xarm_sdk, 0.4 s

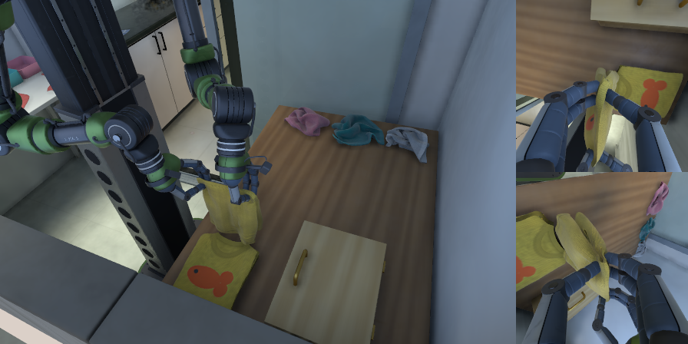R 299 -97 238, 32 61 -73, -10 79 61, 4, tips 0 -9 142, 12 12 146, -12 12 146. L 425 -81 238, 7 20 -98, 12 -97 -19, 4, tips 0 9 143, 12 -11 146, -12 -12 145. Base. Camera 738 -506 813, -39 61 -69, 87 48 -7
right.set_servo_cartesian([298.6, -97.4, 238.1, 140.2, 18.1, 172.8])
right.set_gripper_position(26)
right.move_thumb(0.0, -9.2, 142.3)
right.move_index(11.5, 11.8, 145.9)
right.move_middle(-11.5, 11.9, 145.9)
left.set_servo_cartesian([425.5, -81.0, 238.2, -169.2, -5.3, 6.2])
left.set_gripper_position(24)
left.move_thumb(0.0, 9.3, 143.3)
left.move_index(11.5, -10.6, 145.9)
left.move_middle(-11.5, -12.0, 145.3)
base.move(0.0, 0.0, 0.0)

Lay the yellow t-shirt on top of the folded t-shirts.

right.set_servo_cartesian([307.8, -122.5, 223.5, 145.7, 19.1, 174.1])
right.set_gripper_position(0)
right.move_thumb(0.0, 3.1, 136.6)
right.move_index(11.5, -0.5, 140.7)
right.move_middle(-11.5, -0.7, 140.4)
left.set_servo_cartesian([434.4, -105.0, 224.4, -172.0, -6.2, 6.5])
left.set_gripper_position(0)
left.move_thumb(0.0, -4.5, 136.3)
left.move_index(11.5, 3.4, 139.8)
left.move_middle(-11.5, -1.6, 141.4)
base.move(0.0, -0.2, 0.0)
